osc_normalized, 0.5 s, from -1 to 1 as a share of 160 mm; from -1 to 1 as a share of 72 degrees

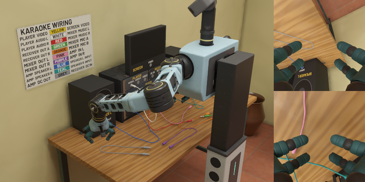R 371 -264 67, 1 -1 -100, 83 55 1, 33, tips 19 -24 109, 19 25 110, -19 24 109, -19 -25 109. L 291 485 191, 27 -16 -95, 51 86 0, 57, tips 19 36 119, 19 -37 119, -19 -37 119, -19 36 119. Base. Camera -705 1323 1015, 61 -67 -41, -74 -67 -1

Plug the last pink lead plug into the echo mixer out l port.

[-0.113, -0.213, -0.287, 0.004, -0.002, -0.230, 0.40, 0.000, 0.000, 0.000, 0.000, 0.000, 0.000, 0.000, 0.000, 0.000, 0.000, 0.000, 0.000, 0.000, -0.003, 0.001, 0.000, 0.000, 0.000, -0.03, 0.000, 0.000, 0.000, 0.000, 0.000, 0.000, 0.000, 0.000, 0.000, 0.000, 0.000, 0.000, 0.000, 0.000, 0.000]
